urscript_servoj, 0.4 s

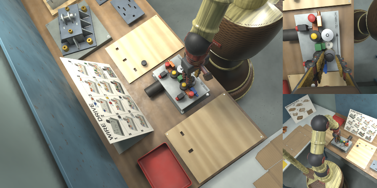R joints -10 4 33 111 -1 32 113, 469 76 109, 0 -1 -100, -98 21 -1, 35. Torso joints 268. Camera 776 287 1007, -11 -33 -94, -72 68 -15
servoj([-0.1718, 0.0720, 0.5715, 1.9319, -0.0096, 0.5586, 1.9647])
rq_move(187)
set_torso([0.268])

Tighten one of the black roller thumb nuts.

servoj([-0.1686, 0.0708, 0.5738, 1.9305, -0.0031, 0.5569, 1.0461])
